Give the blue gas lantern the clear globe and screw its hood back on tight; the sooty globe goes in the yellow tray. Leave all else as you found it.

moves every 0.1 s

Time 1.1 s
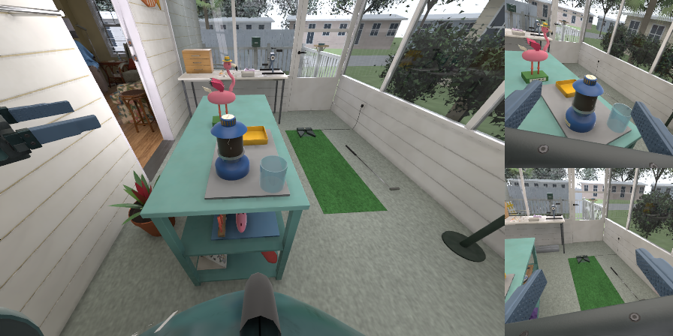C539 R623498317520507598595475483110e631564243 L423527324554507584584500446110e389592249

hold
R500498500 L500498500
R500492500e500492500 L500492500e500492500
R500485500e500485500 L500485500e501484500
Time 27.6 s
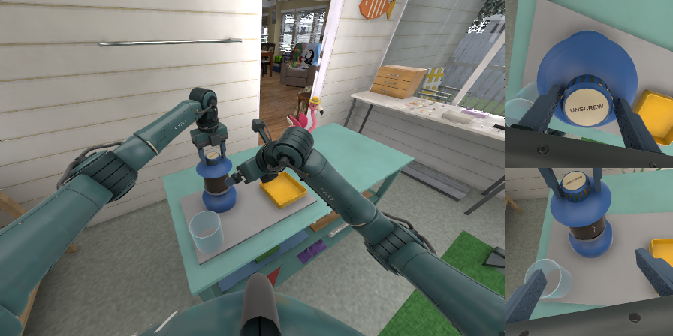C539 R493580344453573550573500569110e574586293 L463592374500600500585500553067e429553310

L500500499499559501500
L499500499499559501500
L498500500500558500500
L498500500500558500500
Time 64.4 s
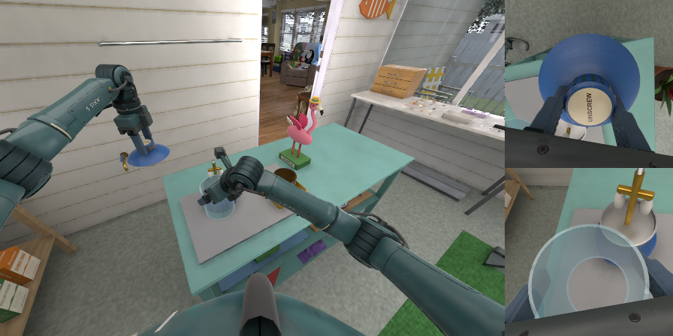C539 R468598345448574542563500577100e563585295 L409578371500600500488500599052e401542299

R497449515501502500500
R496450515
R496452518500502500500
R495456524500503500500
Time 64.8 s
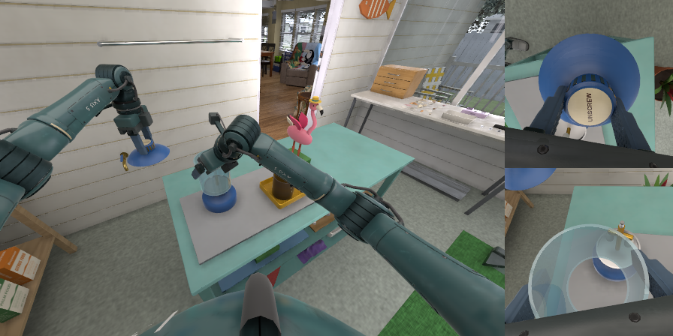C539 R466577352449574544565500576100e557573303 L409578371500600500488500599052e401542299

R492467534500504501500e478474510
R490480543501504500500
R490491546501505500500
R491496543501505500500
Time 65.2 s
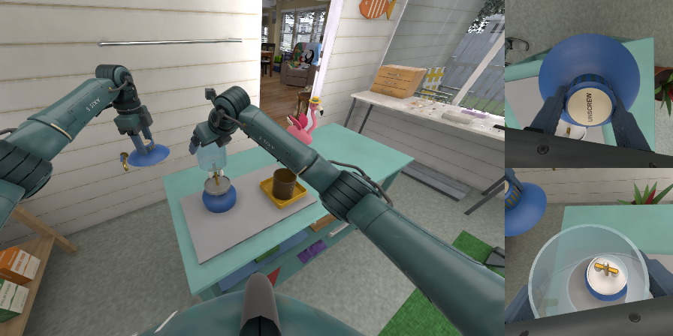C539 R462570369452574547570500571100e547562306 L409578371500600500488500599052e401542299

R493499533
R495499523501502500500
R498500512
R500500504
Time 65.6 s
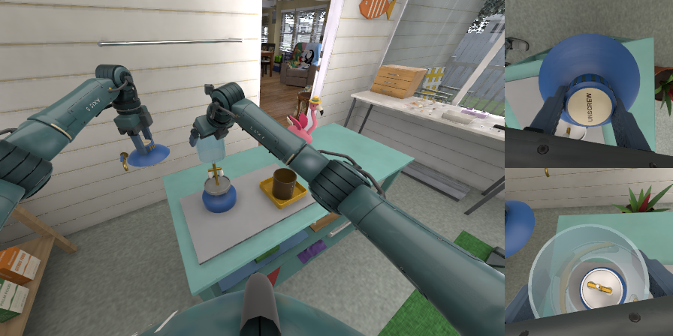C539 R460570378453574548572500570100e540555306 L409578371500600500488500599052e401542299

hold
hold
R500511500
R500523500
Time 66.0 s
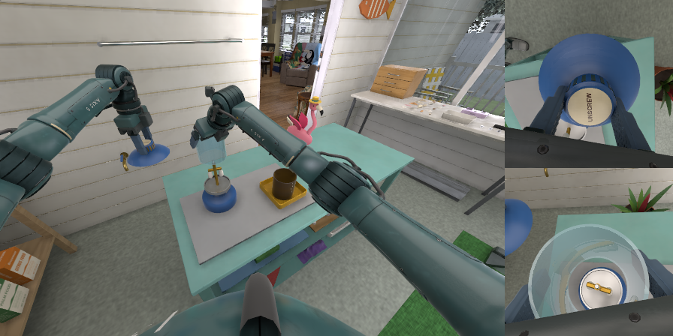C539 R460573378453574548572499570100e541556306 L409578371500600500488500599052e401542299

R500532500
R500534500
R500536499
R501535499
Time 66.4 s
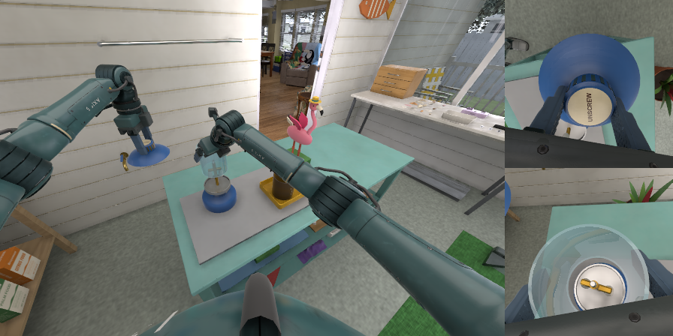C539 R460588378453574548572500570100e542564304 L409578371500600500488500599052e401542299

R501535499
R501534500
R500528500
R500521499
